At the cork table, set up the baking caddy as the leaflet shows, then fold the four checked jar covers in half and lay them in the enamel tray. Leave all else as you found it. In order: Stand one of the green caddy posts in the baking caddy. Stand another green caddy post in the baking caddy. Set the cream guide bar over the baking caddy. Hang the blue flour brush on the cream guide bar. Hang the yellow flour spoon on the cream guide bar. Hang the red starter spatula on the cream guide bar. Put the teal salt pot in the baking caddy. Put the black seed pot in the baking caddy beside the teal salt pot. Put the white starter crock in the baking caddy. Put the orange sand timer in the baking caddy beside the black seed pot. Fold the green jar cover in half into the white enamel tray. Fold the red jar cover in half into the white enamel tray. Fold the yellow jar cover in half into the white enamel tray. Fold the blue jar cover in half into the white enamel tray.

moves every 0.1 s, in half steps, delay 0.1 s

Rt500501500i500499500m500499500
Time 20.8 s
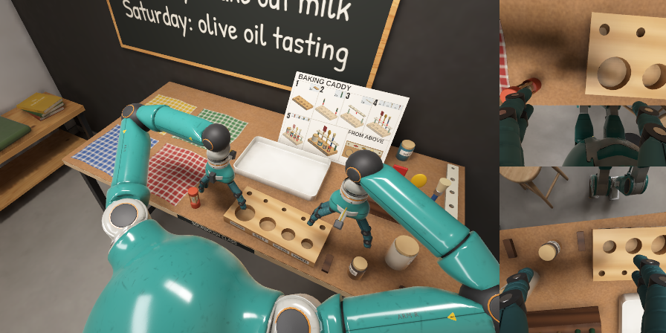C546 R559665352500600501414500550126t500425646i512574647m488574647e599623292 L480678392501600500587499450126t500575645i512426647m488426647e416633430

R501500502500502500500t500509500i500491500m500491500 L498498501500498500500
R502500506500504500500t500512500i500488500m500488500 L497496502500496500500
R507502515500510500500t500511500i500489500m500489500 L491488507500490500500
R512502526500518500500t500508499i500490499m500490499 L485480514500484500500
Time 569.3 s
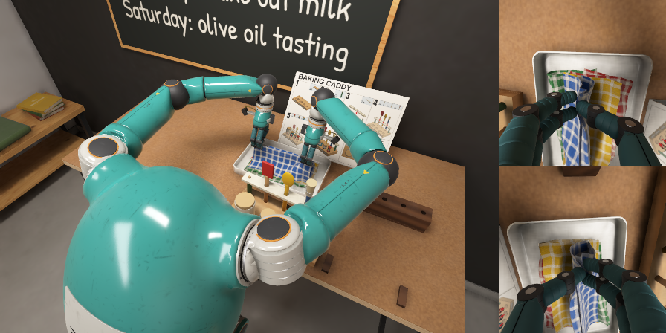C546 R553681436493599490454488412000t500495641i512508644m488506646e576627370 L511683460494599490547512588000t500501641i512485646m488486646e441627453

L501500502
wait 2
R501500502 L501500502
R502500503 L500502503
R503502508 L502504506
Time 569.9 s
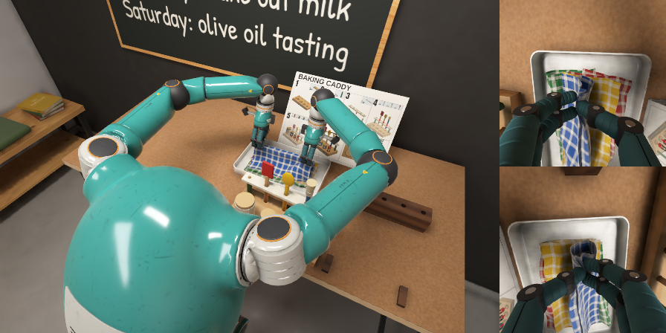C546 R553681436493599490454488412000t500495641i512508644m488506646e576627370 L511683460494599490547511588000t500501641i512485646m488486646e441627452

R506504511 L505506509
R507504512 L509508511
R508506514 L507508512
R508506514 L507508512
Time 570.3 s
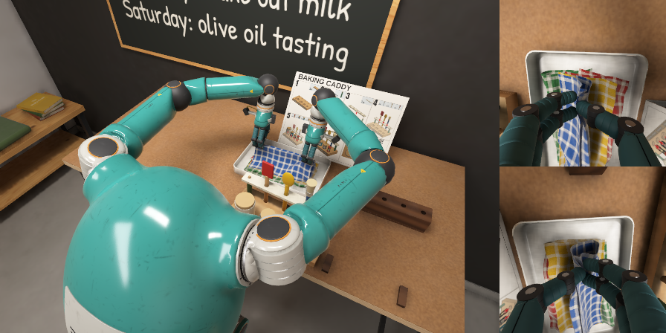C546 R554682438493599490454488412000t500495641i512508644m488506646e574627372 L512685462494599490547512588000t500501641i512485646m488486646e443628452

R508506514500500497500 L507508512
R507506512 L507508512
R507506512500500500500 L507508512
R507508509 L506510511
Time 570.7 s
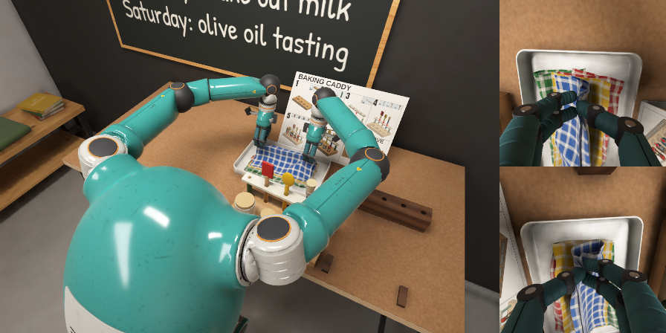C546 R556683441494599490454488412000t500495641i512508644m488506646e572628374 L514687465494599490547512588000t500501641i512485646m488486646e445629451

R506510508 L506510511
R505512509 L506512508
R505512509 L506512508
R505512506 L505512509
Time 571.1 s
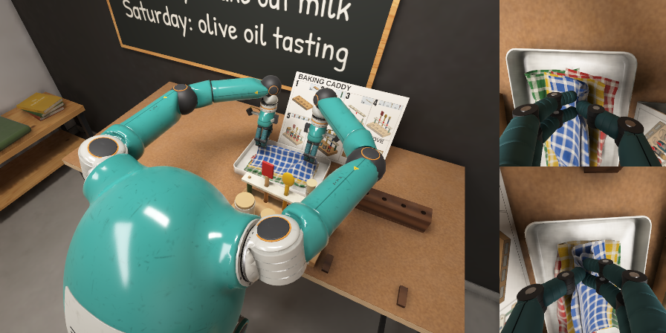C546 R557685443494599490454488412000t500495641i512508644m488506646e570629376 L515689467494599490547512588000t500501641i512485646m488486646e448630449

R505512506 L505510509
R505512506 L505510509
R503510508 L505508506
R502506506 L504506505
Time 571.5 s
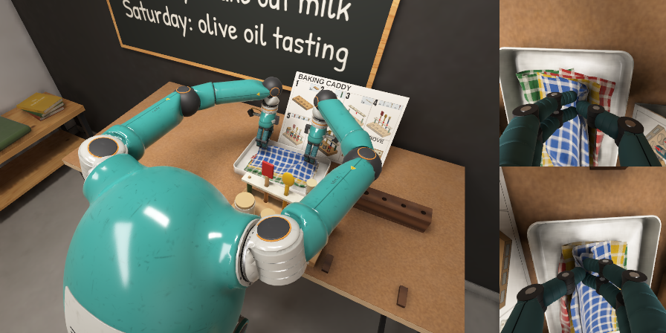C546 R558688445494599490453488412000t500495641i512508644m488506646e569631377 L516691469494599490546512588000t500501641i512485646m488486646e450631448

hold
hold
R500500500
L500500500
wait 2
R500502500
L501502502
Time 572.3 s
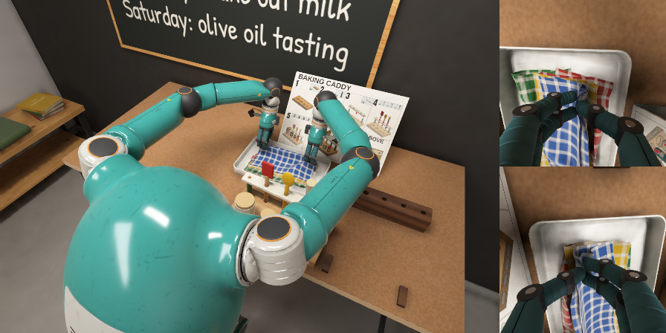C546 R559689446494599490453488412000t500495641i512508644m488506646e569631377 L516692469494599490547512588000t500501641i512485646m488486646e450631448

R501506502 L501506502
R502508503502500499500 L502510503502500499500
R502510503 L502512503
R501510504502500499500 L502510503502500499500
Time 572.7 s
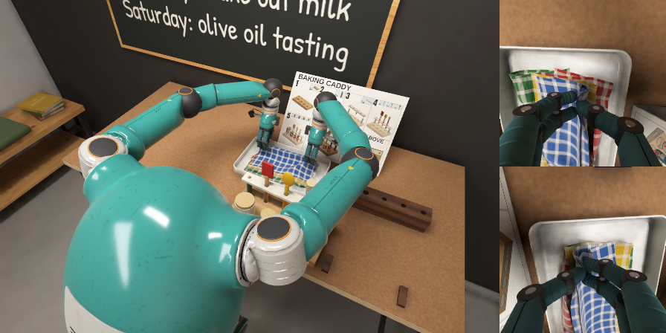C546 R559690446494599490453489412000t500495641i512508644m488506646e569632377 L517693470494599491546511588000t500501641i512485646m488486646e450632448

R501508504502500499500 L500506503
L500504503
hold
hold
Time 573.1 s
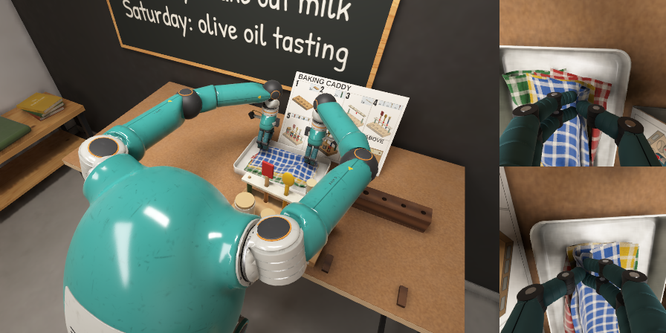C546 R559691447495599491453490412000t500495641i512508644m488506646e568632378 L517694470495599491547510588000t500501641i512485646m488486646e450632448

hold
Rt500516492i500487494m500482491 Lt500486491i500518492m500518492
Rt500504498i500496498m500495496 Lt500499498i500510496m500509496
Rt500489503i500508502m500509500 Lt500515504i500499500m500498500
Rt500484504i500511502m500514501 Lt500520505i500495501m500494501
Rt500482504i500512502m500515501 Lt500521505i500493502m500492502
